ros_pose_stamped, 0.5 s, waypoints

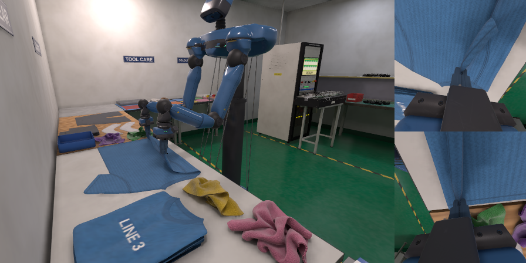R 449 -300 828, -8 0 -100, 100 0 -8, 5. L 552 211 890, 8 0 -100, -100 1 -8, 4. Base. Camera 920 1085 1278, -52 -80 -29, -84 55 -1
right_pose: {position: {x: 0.4490, y: -0.2996, z: 0.8278}, orientation: {x: -0.705, y: -0.708, z: 0.028, w: 0.028}}
right_gripper: {position: 0.0052}
left_pose: {position: {x: 0.5520, y: 0.2112, z: 0.8904}, orientation: {x: -0.704, y: 0.709, z: -0.028, w: 0.027}}
left_gripper: {position: 0.0036}
base: {forward: 0.0000, left: 0.0000, turn_left: 0.000}

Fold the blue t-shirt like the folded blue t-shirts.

right_pose: {position: {x: 0.4546, y: -0.3000, z: 0.8202}, orientation: {x: -0.706, y: -0.706, z: 0.047, w: 0.044}}
right_gripper: {position: 0.0066}
left_pose: {position: {x: 0.5758, y: 0.2112, z: 0.8596}, orientation: {x: -0.704, y: 0.709, z: 0.031, w: -0.032}}
left_gripper: {position: 0.0061}
base: {forward: -0.0001, left: 0.0000, turn_left: 0.000}
